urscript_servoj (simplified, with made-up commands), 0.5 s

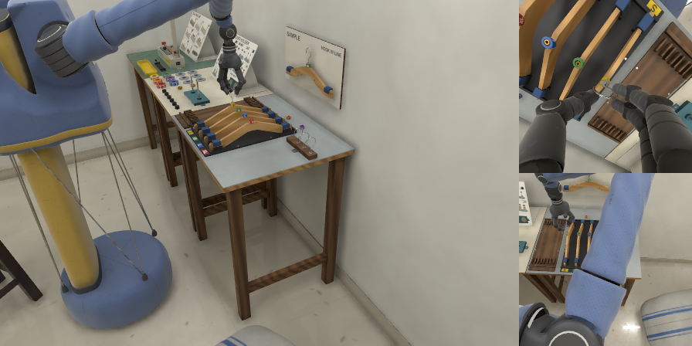R joints 113 18 -118 106 -64 16 51, 721 -3 989, 0 0 -100, -57 82 0, 20, tips 0 -22 176, 15 21 178, -15 21 178. Torso joints 712. Base. Camera 152 -1672 1651, 32 78 -54, 91 -40 -4
servoj([1.9769, 0.3087, -2.0651, 1.8475, -1.1240, 0.2724, 0.8966])
rq_move(221)
set_thumb([0.000, -0.022, 0.176])
set_index([0.015, 0.021, 0.178])
set_middle([-0.015, 0.021, 0.178])
set_torso([0.712])
set_base([0.000, 0.000, 0.0000])

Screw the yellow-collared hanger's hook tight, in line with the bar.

servoj([1.9336, 0.3367, -2.0033, 1.8448, -1.1961, 0.2428, 1.7942])
set_base([0.000, 0.000, -0.0002])
